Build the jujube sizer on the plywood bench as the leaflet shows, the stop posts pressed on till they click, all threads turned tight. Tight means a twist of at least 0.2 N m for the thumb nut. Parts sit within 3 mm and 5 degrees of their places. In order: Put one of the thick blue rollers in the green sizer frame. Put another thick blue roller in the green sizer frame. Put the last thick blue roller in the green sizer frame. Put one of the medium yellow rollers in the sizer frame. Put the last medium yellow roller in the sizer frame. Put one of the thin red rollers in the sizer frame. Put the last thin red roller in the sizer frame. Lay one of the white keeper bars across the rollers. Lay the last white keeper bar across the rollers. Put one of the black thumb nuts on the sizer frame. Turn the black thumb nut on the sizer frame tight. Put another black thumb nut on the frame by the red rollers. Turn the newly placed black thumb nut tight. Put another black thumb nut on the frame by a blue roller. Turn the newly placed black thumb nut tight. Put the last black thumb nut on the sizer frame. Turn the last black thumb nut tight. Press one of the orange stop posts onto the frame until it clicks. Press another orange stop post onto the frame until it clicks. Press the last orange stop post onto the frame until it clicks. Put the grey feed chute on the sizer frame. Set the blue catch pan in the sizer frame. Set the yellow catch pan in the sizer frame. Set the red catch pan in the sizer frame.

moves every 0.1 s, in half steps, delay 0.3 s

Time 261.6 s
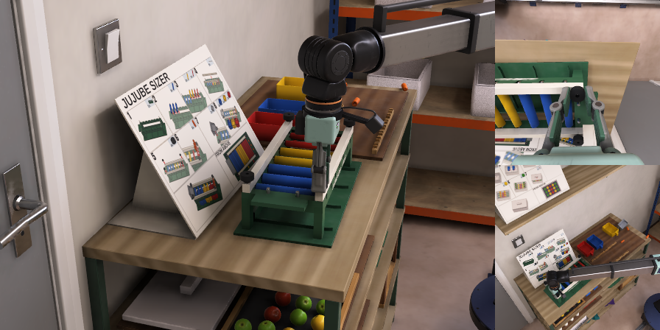C524 R532638544500600500467500405025e551582559

R500500500500646500500
R500500500500648500500
R500500500500648500500
R502500501500648500500
R502500501500648500500
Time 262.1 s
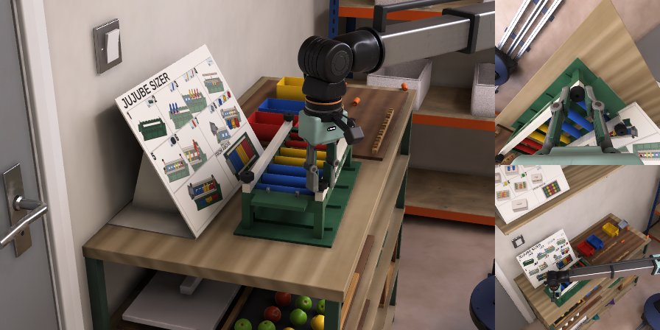C524 R532638544500600500406500467024e551582559

R502500501500648500500
R502500501500648500500
R502500501500648500500
R502500501500648500500
R502500501500648500500
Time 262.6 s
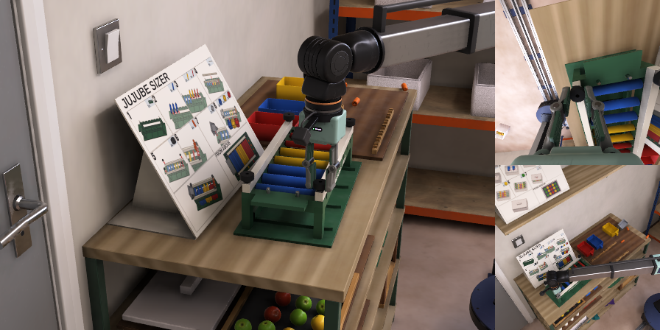C524 R532638544500600500421500561024e551582559

R502500501500648500500
R502500501500648500500
R502500501500648500500
R502500501500644500500
R502500501500630500500
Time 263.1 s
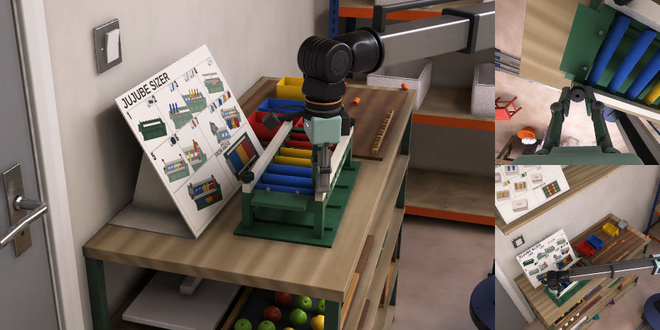C524 R531638544500600500508500600024e551582559

R502500501500606500500
R502500501500570500500
R500500500500538500500
hold
hold
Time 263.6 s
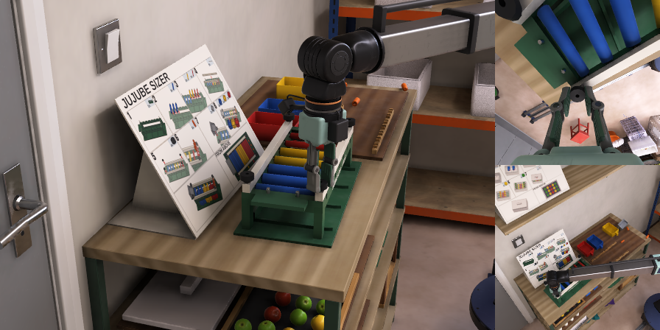C524 R532638544500600500582500558024e551582559

hold
hold
R502500501500520500500
R502500501500536500500
R502500501500538500500
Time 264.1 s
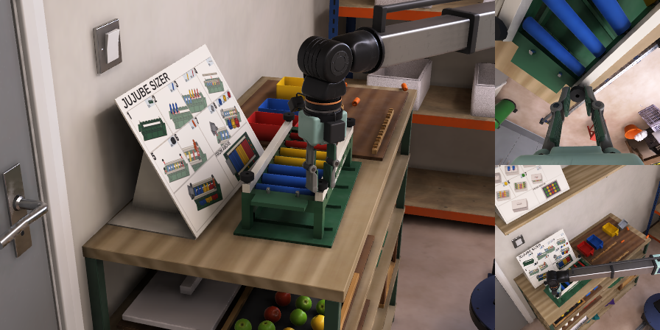C524 R532638544500600500588500548024e551582559

hold
hold
hold
hold
hold
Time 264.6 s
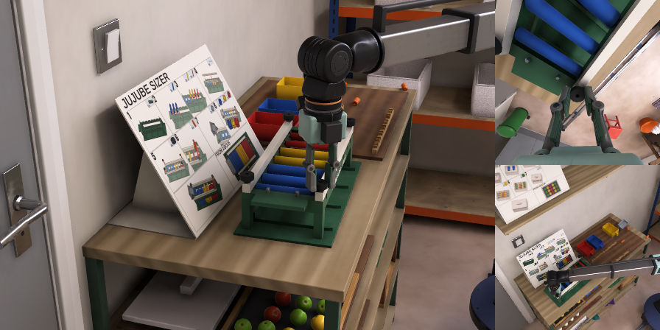C524 R532638544500600500595500532024e551582559

R500500500500520500500
R500500500500536500500
R500500500500536500500
hold
hold
hold
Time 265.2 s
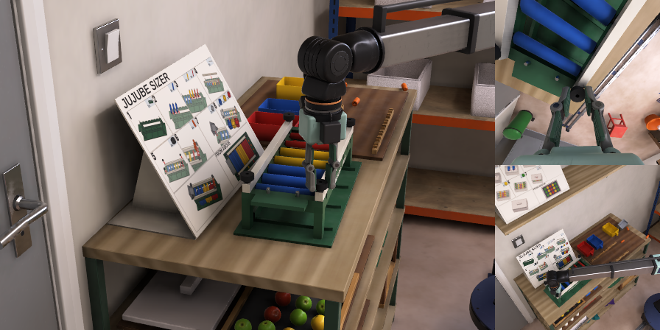C524 R532638544500600500598500521024e551582559

hold
hold
R500500500500520500500
R500500500500538500500
R500500500500538500500
hold
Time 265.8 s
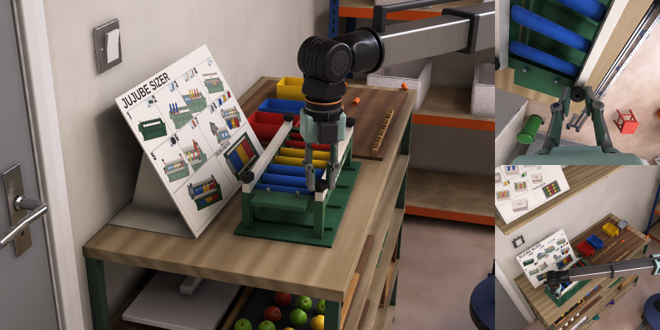C524 R532638544500600500599500514024e551582559

hold
hold
hold
hold
R500500500500544500500
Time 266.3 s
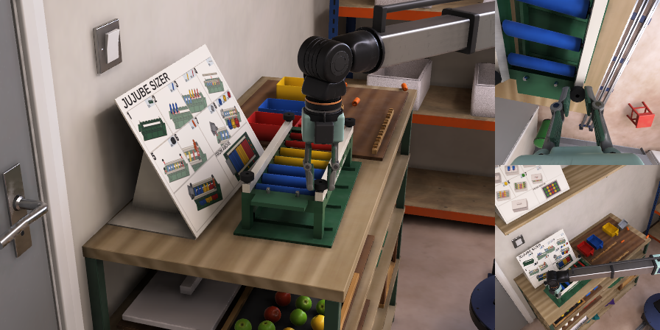C524 R532638544500600500600500496024e551582559

R500500500500582500500
R500500500500582500500
R500500500500554500500
hold
hold
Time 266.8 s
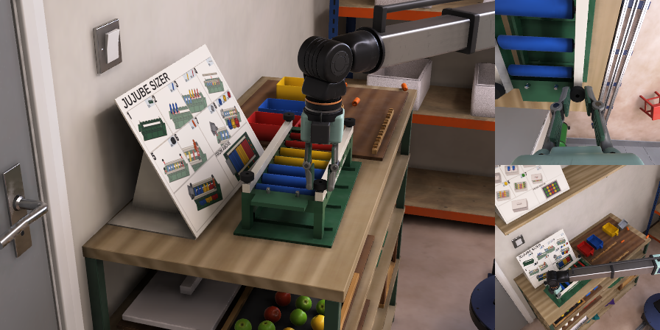C524 R532638544500600500594500467024e551582559

hold
hold
R500500500500500500510
hold
hold
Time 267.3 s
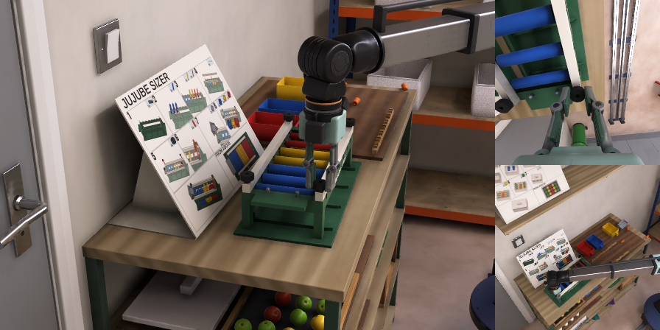C524 R532638544500600500590500457024e551582559

hold
R500500500500496500500
R500500500500476500500
R500500500500452500500
R500500500500418500500
R500500500500394500500
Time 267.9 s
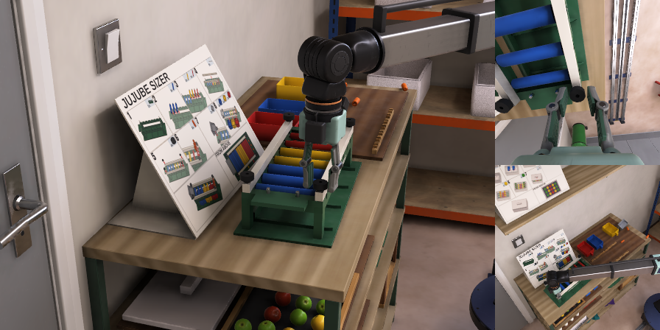C524 R532638544500600500591500458034e551582559

R500500500500376500500
R500500500500370500500
R500500500500366500500
R500500500500366500500
R500500500500366500500
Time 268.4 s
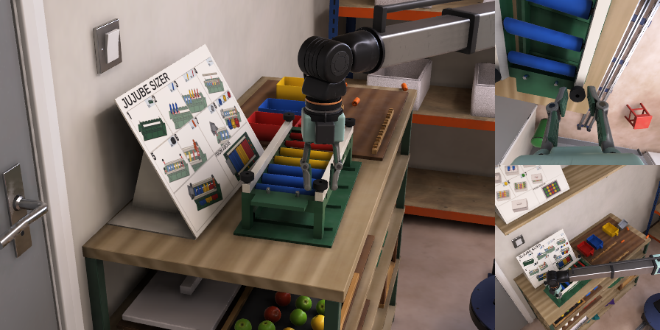C524 R532638544500600500598500517034e551582559

R500500500500368500500
R500500500500382500500
R500500500500404500500
R500500500502436501500
hold
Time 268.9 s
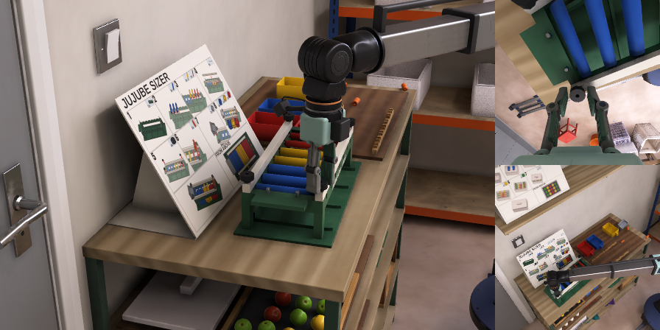C524 R532638544500600500548500588034e551582559

hold
R500500500500496500466
hold
hold
hold
